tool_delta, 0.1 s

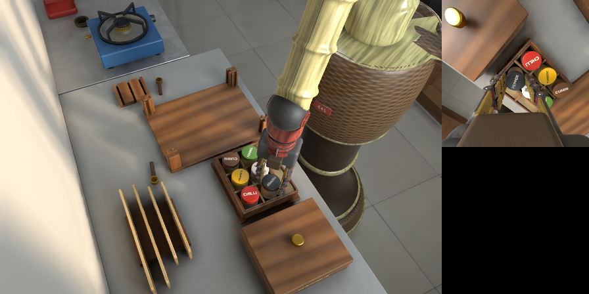R 132 823 477, 0 100 0, -93 0 36, 46. Base. Camera 917, 0 82 58, 100 0 0

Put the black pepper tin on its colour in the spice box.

R500500513500500500492 B500500500
